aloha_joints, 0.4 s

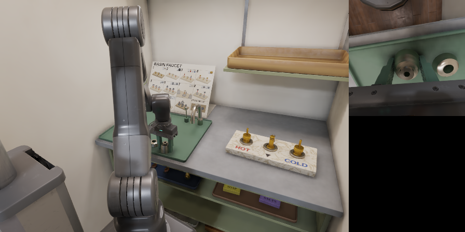R joints -37 34 106 0 40 32, 412 182 20, 0 0 -100, -8 100 0, 45. Torso joints 438. Camera -201 -345 609, 70 53 -47, 58 -81 -6
[-0.640, 0.593, 1.854, 0.008, 0.694, 0.550, 0.41, 0.438]

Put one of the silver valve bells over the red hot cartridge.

[-0.587, 0.507, 1.813, 0.007, 0.822, 0.499, 0.35, 0.438]
